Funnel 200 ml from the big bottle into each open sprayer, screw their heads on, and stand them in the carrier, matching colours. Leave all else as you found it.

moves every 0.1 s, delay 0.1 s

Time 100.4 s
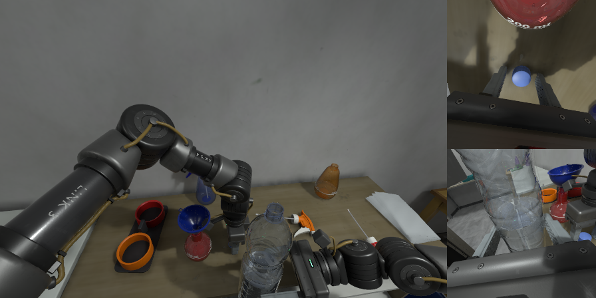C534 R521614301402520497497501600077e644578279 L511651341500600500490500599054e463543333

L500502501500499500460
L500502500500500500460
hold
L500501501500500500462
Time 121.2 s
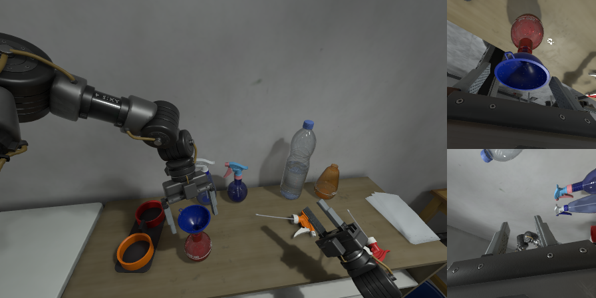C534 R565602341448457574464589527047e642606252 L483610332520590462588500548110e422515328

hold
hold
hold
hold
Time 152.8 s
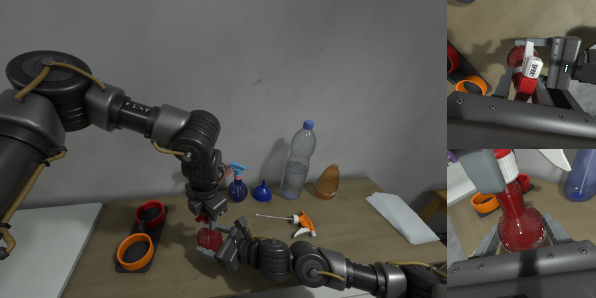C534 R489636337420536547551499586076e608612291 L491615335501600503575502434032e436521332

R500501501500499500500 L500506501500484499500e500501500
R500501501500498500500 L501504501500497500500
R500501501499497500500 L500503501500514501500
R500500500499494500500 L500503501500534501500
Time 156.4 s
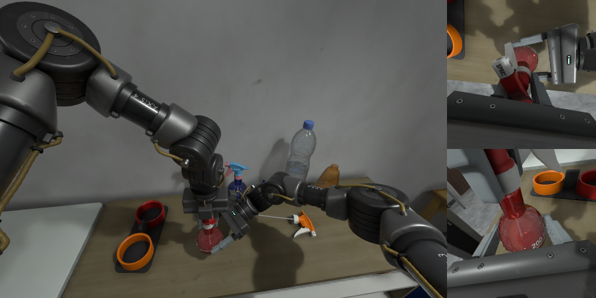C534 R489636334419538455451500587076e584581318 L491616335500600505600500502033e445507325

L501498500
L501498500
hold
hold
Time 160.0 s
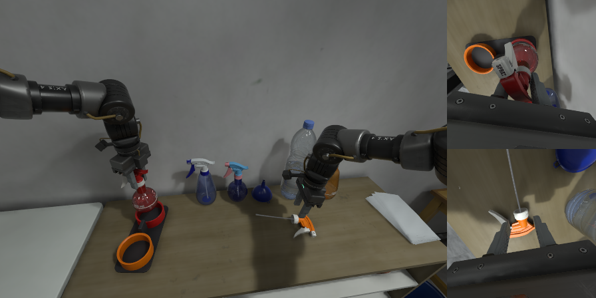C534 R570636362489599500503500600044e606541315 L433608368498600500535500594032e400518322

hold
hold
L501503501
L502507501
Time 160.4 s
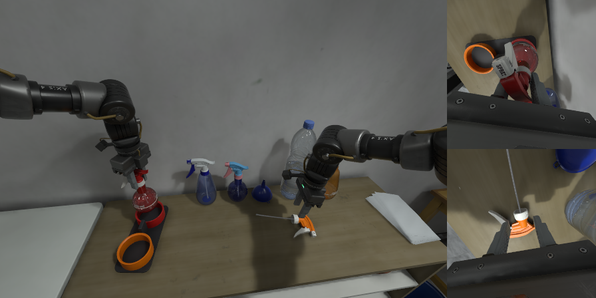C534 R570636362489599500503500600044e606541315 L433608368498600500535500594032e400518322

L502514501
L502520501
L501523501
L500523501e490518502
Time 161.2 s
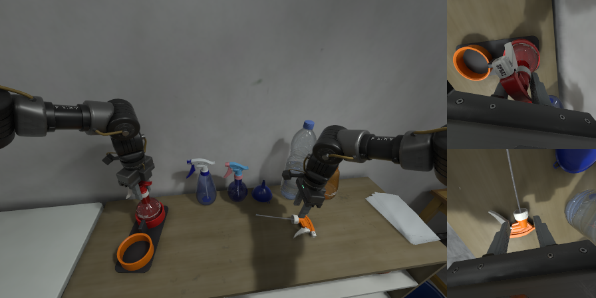C534 R570636362489599500503500600044e606541315 L434621367498600500535500594032e400528325

hold
hold
hold
L500504501500500499524
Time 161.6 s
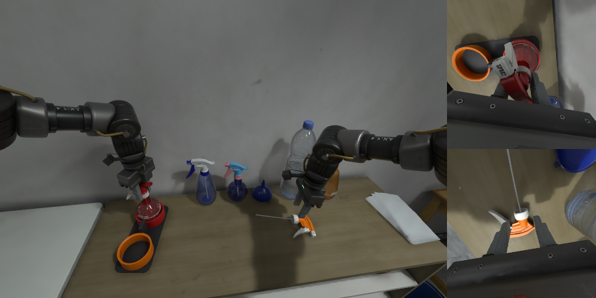C534 R570636362489599500503500600044e606541315 L433621368498600500535500594032e400528326

hold
hold
R500502502
hold
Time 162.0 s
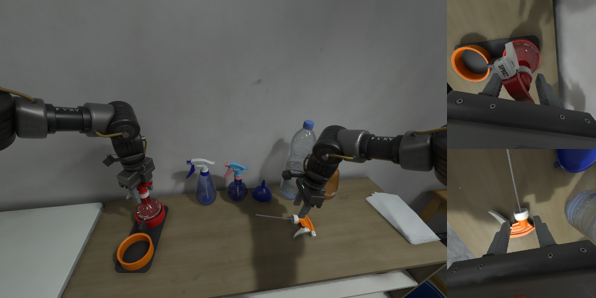C534 R570636362489599500503500600044e606541315 L433622367498600501535500594056e399528325

hold
L500500501
L500495502
L500486502
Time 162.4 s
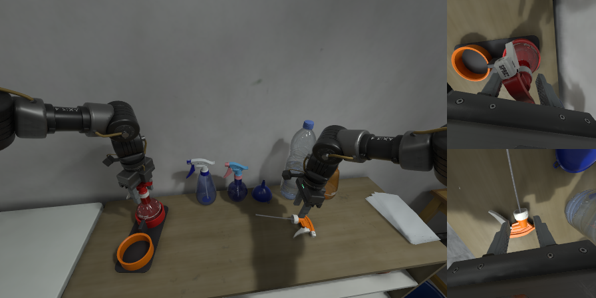C534 R570636362489599500503500600044e606541315 L433620367499600501535500594056e399528325

L501473501500499500500
L502463499500497500500
L506458495500489500500
L510460490500480499500
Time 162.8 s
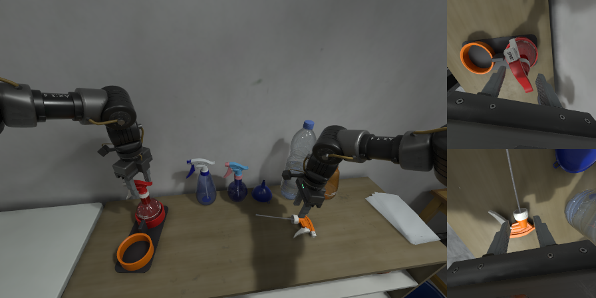C534 R570636362489599500503500600044e606541315 L435605366499600501526499597056e399520322

L516465485499466497500e495473485
L521469481499453496500e494475484
L523473480498445496500e497475485
L523476481498443496500e495482487
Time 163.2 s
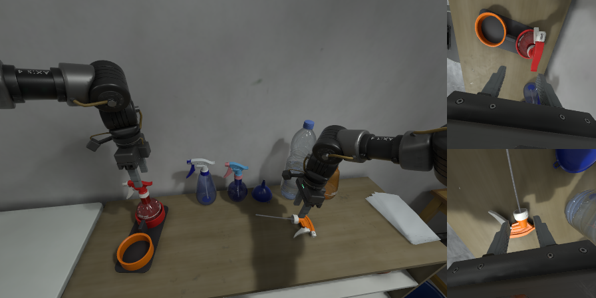C534 R570636362489599500503500600044e606541315 L442594359503600501473500596056e398511318

L523478484497442495500e497481487
L522479486496442495500e497484488
L520480489495443495500e497488491
L520481490494443496500e497491493
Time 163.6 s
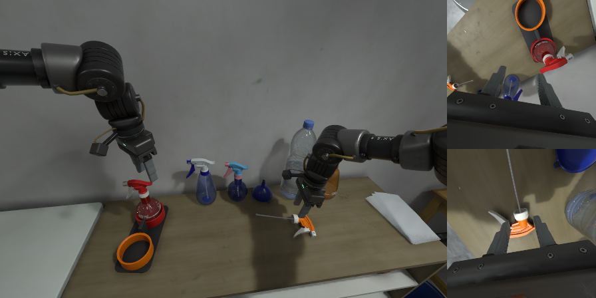C534 R570636362489599500503500600044e606541315 L451583352509600501409508540056e398505314

L519482492494442495500e499488491
L519483494493442495500e500489492
L518484496492442495500e499494495
L518484498491443495500e500496497
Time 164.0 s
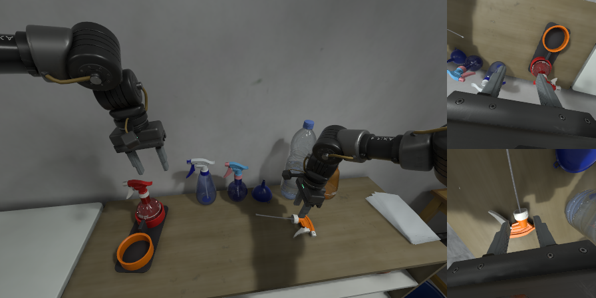C534 R570636363489599500503500600044e606541316 L459576350515599501409515462056e399502313

L517486499490443495500e501492494
L517486501490443495500e502492495
L516487503489443495500e501497498
L515488505488443495500e501501501
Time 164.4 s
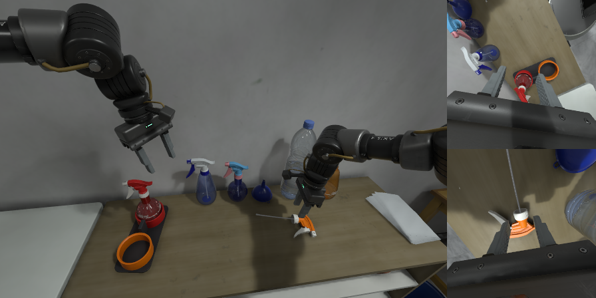C534 R570636362489599500503500600044e606541315 L465570349520598502454511412056e400500312

L514491507487444495500e503496499
L514491509486444495500e503495499
L512492512486446495500e503499501
L510494513487450495500e502505504
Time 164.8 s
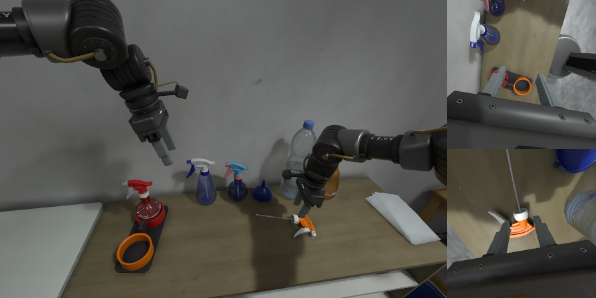C534 R570636363489599500503500600044e606541316 L470566353526596501536492407056e403500314

L507498513489461497500e501505504
L505499511493473497500
L502501507496486499500
hold
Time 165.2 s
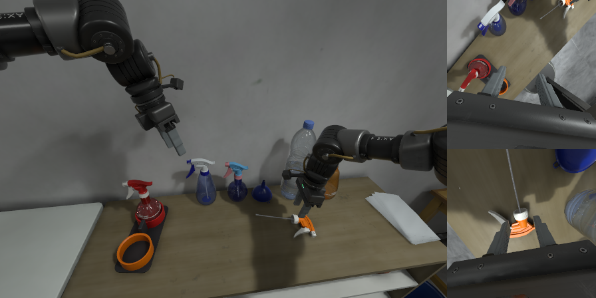C534 R570636362489599500503500600044e606541315 L472565356528596502564482425056e404503316

L500501501
hold
hold
R499508501
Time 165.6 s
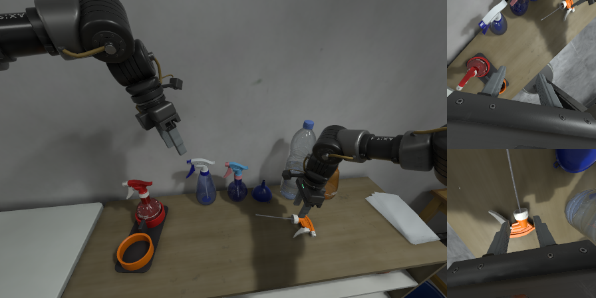C534 R570636362489599500503500600044e606541315 L472565356528596502564483425056e404502316

R498515501499501501500
R496525500
R496530501
R496530501
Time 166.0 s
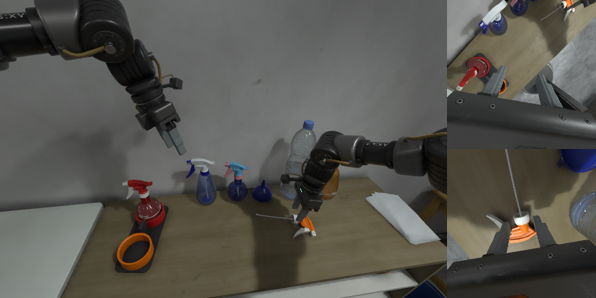C534 R568644362488599500503501600044e605547317 L472565356528596502564483425056e404502316

R497525501
R498517501
R499511501
hold
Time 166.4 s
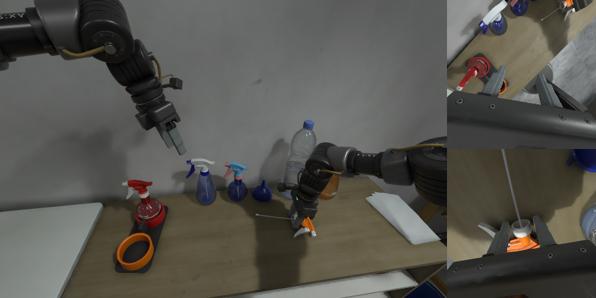C534 R567651362488599500503501600044e603552317 L472565356528596502564483425056e404502316

R500503501500500501460
R500501502500500501460
R500501501500500500460
hold
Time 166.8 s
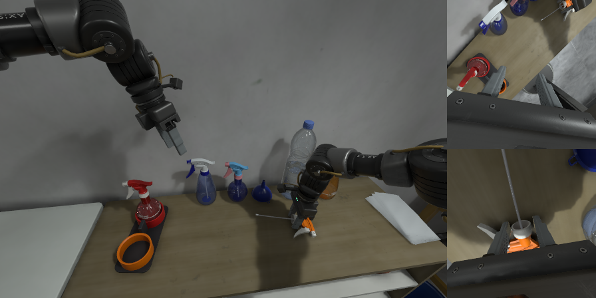C534 R567651362487599500503501600033e603552317 L472565356528596502564483425056e404502316

R500502501500500500490
R500502502500500500490
R500501502500500500490
R500497502
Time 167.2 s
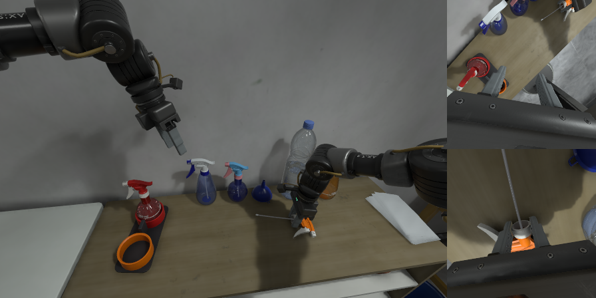C534 R567651362488599500503500600032e603552317 L472565356528596502564483425056e404502316

R500492501
R499485500500502500500
R496479499500505501500
R488475495501513503500
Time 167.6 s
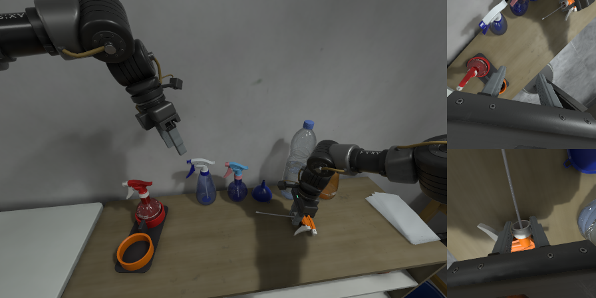C534 R566644362487599501508500600032e605548316 L472565356528596502564483425056e404502316

R478475490502522506500
R468476485503534510500
R460476484503542513500
R456477484502546516500
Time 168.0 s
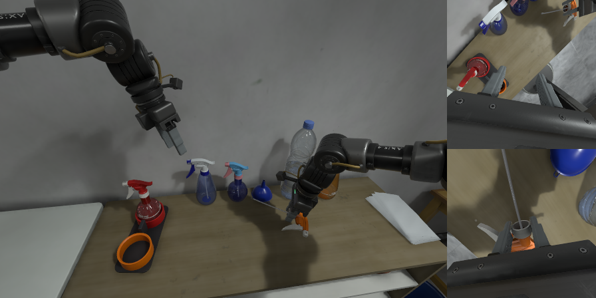C534 R553633356477596514553500585032e614546312 L472565356528596502564483425056e404502316

R455478487501547519500
R456478489499546521500
R457477491498546523500
R458477493496544525500e498506502
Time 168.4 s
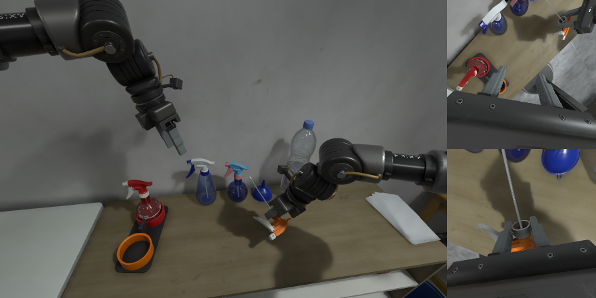C534 R538625351466589531588518544032e617550310 L472565356528596502564483425056e404502316

R458477494495542527500e494504505
R457476496494541530500e490505505
R458477497493540531500
R458476499492538533500
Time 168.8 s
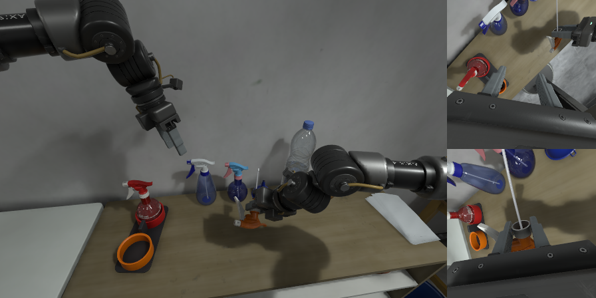C534 R521615349456576547583554490032e613553313 L472566356528596502564483425056e404503316

R459476501491536534500
R459476503489534536500
R460476504489532538500e474510511
R460475505488530540500e474514510
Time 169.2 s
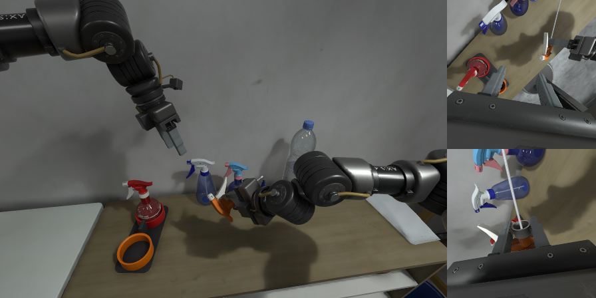C534 R505605350448560561535580451032e604558317 L472565356528596502564483425056e404503316

R461475506488527541500e475521508
R462475508487524542500e477527505
R463476510487522542500
R465477512487519541500
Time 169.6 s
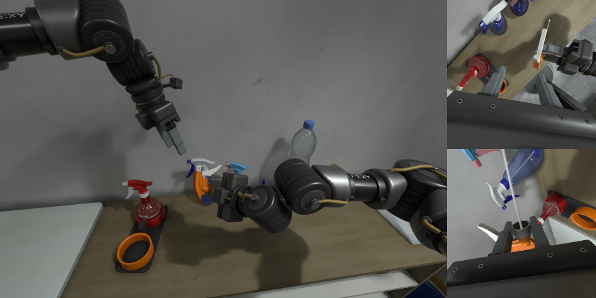C534 R487592352443538573462567436032e595568319 L472565356528596502564483425056e404502316

R467479513488515539500e480545494
R473481513490512534500e482536494
R478484513492509529500e483525496
R485488510495506522500
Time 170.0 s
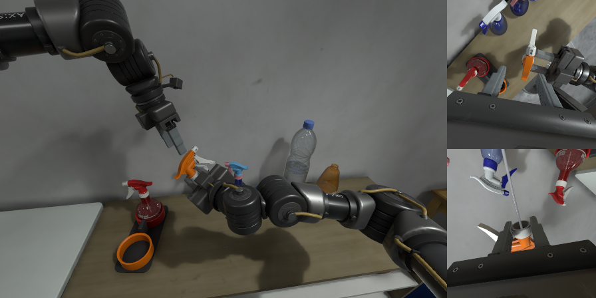C534 R478586357442524578431537437032e587583317 L472565356528596502564483425056e405502316

R490493508497504515500
R495497505498502507500
hold
hold
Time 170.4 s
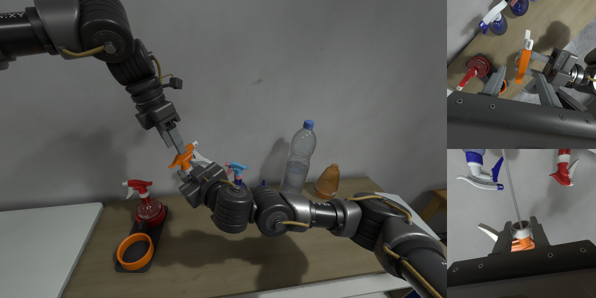C534 R475583358442518579425525439032e584586317 L472565356528596502564483425056e405502316

R501501501501500500500
hold
hold
hold
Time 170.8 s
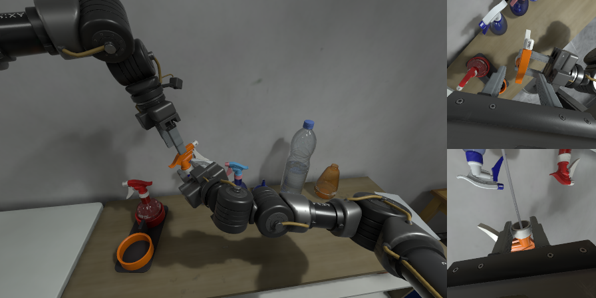C534 R475583358442518579425525439032e584586317 L472565356528596502564483425056e405502316

L502508501500500499500
L505516501
L508528501500500499500
L510536501500500499500
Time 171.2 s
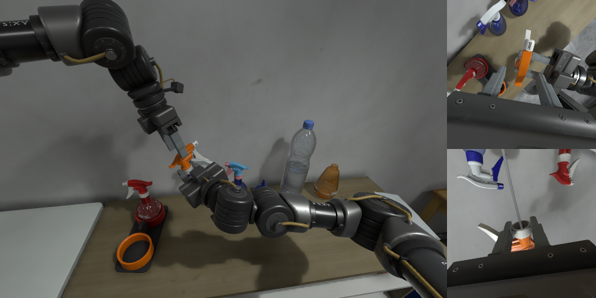C534 R475583358442518579425525439032e584586317 L474570356529596502564482425056e404506318

L510537501
L509531502
L507520502e499506503
R500501501 L505513501
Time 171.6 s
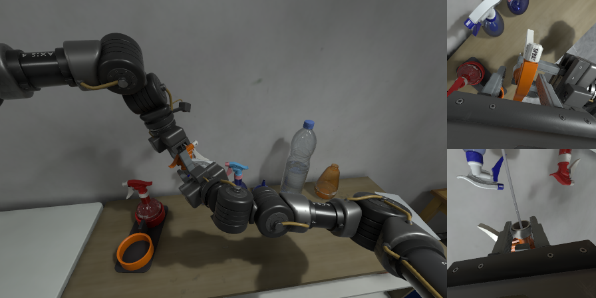C534 R475583358442518579425525439032e584586317 L477582356530595502564482425056e404513322

hold
hold
hold
L500501502500500500460
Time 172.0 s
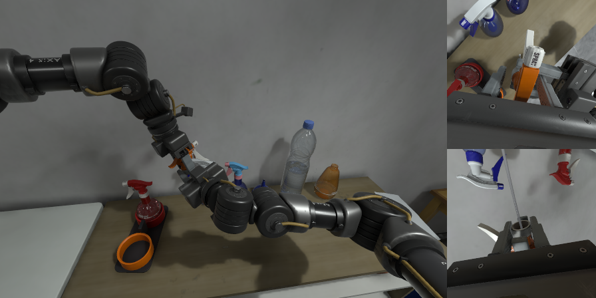C534 R475583358442518579425525439032e584586317 L478584356530595502564482425056e405513322

L500501502500500500460
L500501501500500500460
L500502501500500500460
L501502501500500500467
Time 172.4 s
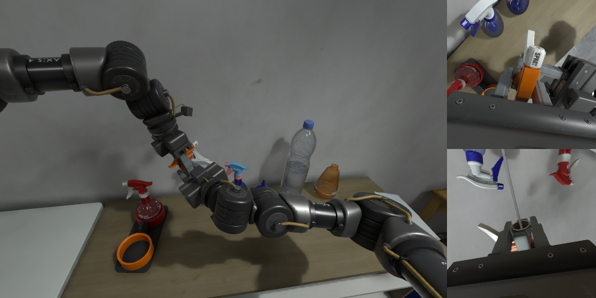C534 R475583358442518579425525439032e584586317 L477584356530595502564482425032e404513322

hold
hold
hold
hold
